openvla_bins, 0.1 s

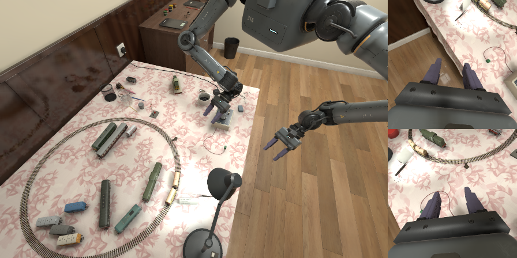R 86 -63 973, -60 75 27, -59 -64 49, 58. L 354 110 804, -57 71 41, -48 -70 53, 52. Base. Camera 871, 1 -61 -79

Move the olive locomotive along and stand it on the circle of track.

128 128 128 128 128 128 156 128 128 128 128 128 128 140 130 127 129
